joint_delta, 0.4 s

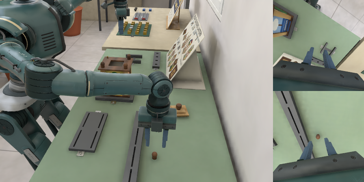R joints 93 45 -103 69 -85 80 -67, 562 -339 69, 0 0 -100, 100 0 0, 40. L joints 129 78 -112 123 -74 100 60, 342 336 215, 0 0 -100, -26 96 0, 32. Torso joints 404. Base. Camera 564 -963 621, -9 86 -51, 99 11 1

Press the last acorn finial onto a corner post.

R496499499499498495495500 B500500500
